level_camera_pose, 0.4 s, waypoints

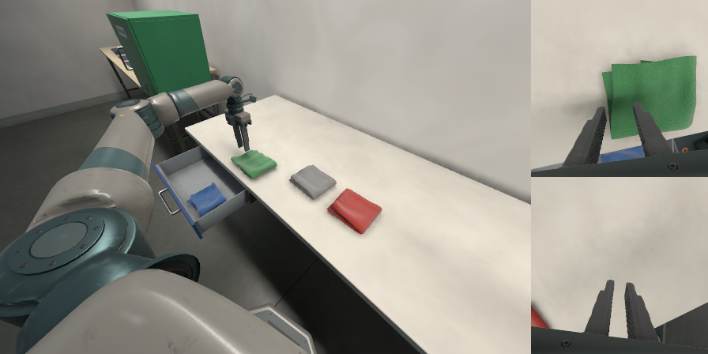R 592 364 106, 0 100 0, 6 0 -100, 18. L -104 501 682, 10 99 -10, 66 -14 -74, 43. Base. Head 32 46. Camera 1366, 0 72 69, 100 0 0
R648591277500600500506500400018 L474625420510599490566486426043 B500500500 E500500

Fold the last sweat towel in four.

L475638421510599490566486426043
